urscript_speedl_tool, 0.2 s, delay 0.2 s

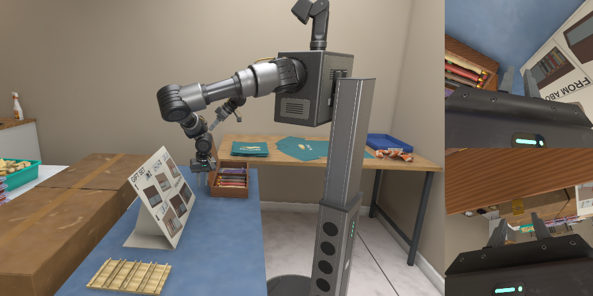R -54 310 1515, -64 77 5, -8 0 -100, 50. L -87 508 1218, -6 97 22, -95 0 -30, 21. Base. Camera 622, 0 27 96, 100 -1 0

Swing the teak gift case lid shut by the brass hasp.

speedl(in_tool([-0.002, 0.000, 0.099, 0.00, 0.00, 0.00]), a=5) # right
rq_move(153) # right
speedl(in_tool([0.000, 0.000, 0.000, 0.00, 0.00, 0.00]), a=5) # left
rq_move(206) # left
set_base([0.000, 0.000, 0.00])
